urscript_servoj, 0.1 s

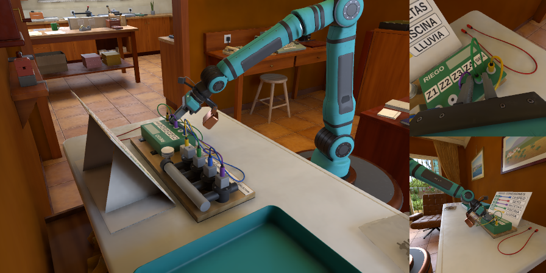R joints 3 5 115 -24 16 -151, 811 -62 94, 70 -14 -70, -20 -98 0, 21. Camera 980 999 558, -24 -86 -46, -96 27 -1
servoj([0.0507, 0.0846, 2.0117, -0.4124, 0.2726, -2.6431])
rq_move(206)

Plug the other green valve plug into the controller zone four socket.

servoj([0.0516, 0.0851, 2.0115, -0.4018, 0.2721, -2.6554])
rq_move(192)
